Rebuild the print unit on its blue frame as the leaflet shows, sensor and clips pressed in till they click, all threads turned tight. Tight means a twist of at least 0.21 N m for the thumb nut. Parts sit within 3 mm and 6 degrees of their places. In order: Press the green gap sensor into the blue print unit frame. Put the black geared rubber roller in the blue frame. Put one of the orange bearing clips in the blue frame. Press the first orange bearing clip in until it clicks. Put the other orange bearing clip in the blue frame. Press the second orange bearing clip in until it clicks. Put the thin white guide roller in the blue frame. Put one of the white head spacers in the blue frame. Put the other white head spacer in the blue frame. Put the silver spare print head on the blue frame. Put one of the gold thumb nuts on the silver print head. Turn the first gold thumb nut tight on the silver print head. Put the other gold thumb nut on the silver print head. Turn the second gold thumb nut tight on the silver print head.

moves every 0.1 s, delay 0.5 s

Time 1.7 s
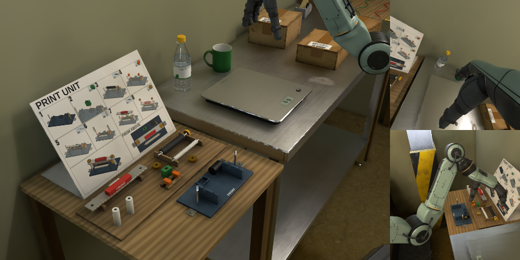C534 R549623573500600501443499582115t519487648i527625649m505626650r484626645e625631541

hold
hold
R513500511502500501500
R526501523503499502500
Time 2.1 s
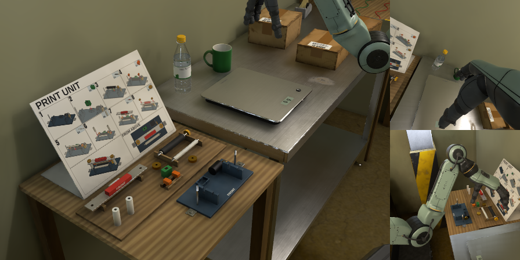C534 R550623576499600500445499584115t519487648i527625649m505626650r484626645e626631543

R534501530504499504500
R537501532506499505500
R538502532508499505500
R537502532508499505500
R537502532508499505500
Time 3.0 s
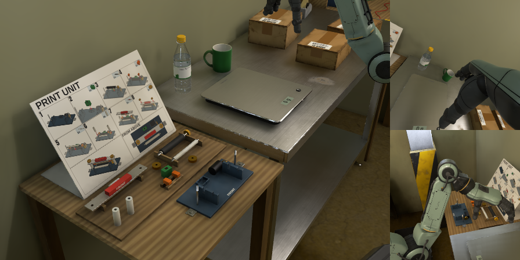C534 R570624594490599512444484581115t519487648i527625649m505626650r484626645e639643550

R538503532509499506500
R537504533509499506500
R537504533508499506500
R537504533507499505500
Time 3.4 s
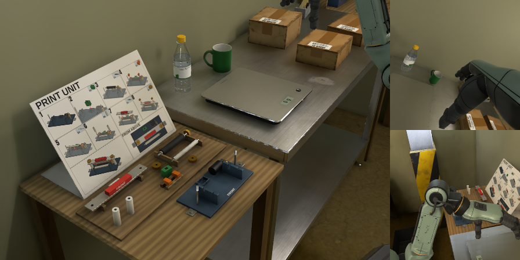C534 R586625610480595526445467577115t519487648i527625649m505626650r484626645e654653554

R536504531506499504500
R530504526505500504500
R522503519504500503500
R511502510
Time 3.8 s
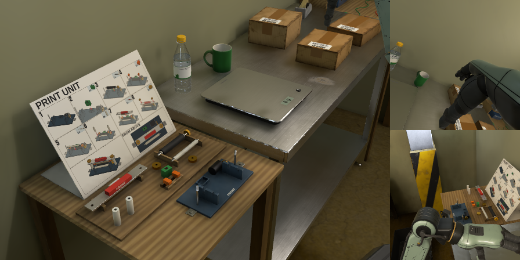C534 R602626625471588538447452570115t519487648i527625649m505626650r484626645e672662555

R503501503
hold
hold
hold
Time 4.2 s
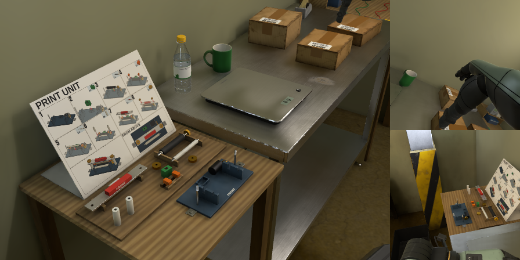C534 R617627638465582544449443565115t519487648i527625649m505626650r484626645e686666555

hold
B500500502
B500500506
B500500512
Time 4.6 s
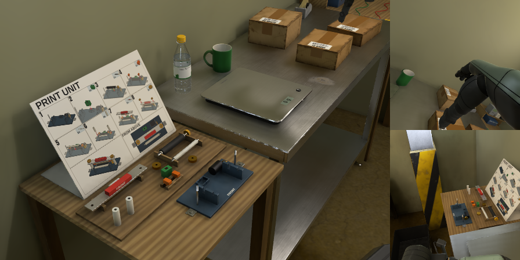C534 R618627639464582545449442564115t519487648i527625649m505626650r484626645e688666554

B500500519
B500500525
R499500499 B500500531
B500500536
B500500541
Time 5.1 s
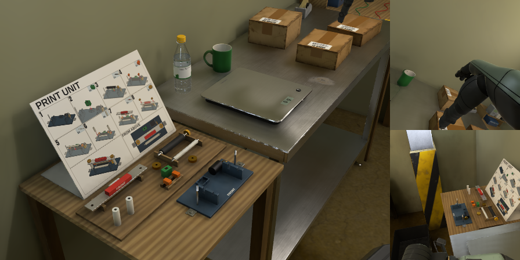C534 R617627638464582545449442564115t519487648i527625649m505626650r484626645e688666554

B500500546
B500500551
B500500554
R499500499 B500500558
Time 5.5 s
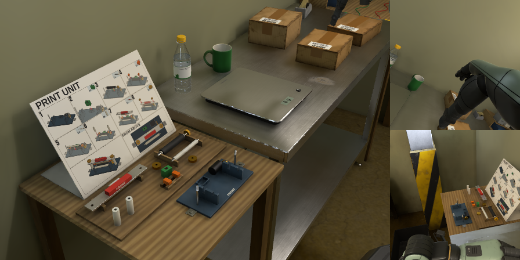C534 R607627629460582542443442559115t519487648i527625649m505626650r484626645e684666552

B500500561
B500500563
B500500565
B500500567
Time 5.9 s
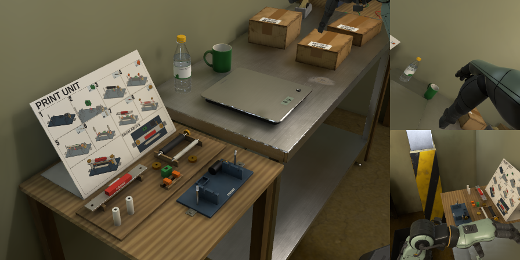C534 R591627611455582535435442550115t519487648i527625649m505626650r484626645e679666546

B500500568
B500500567
B500500567
B500500565
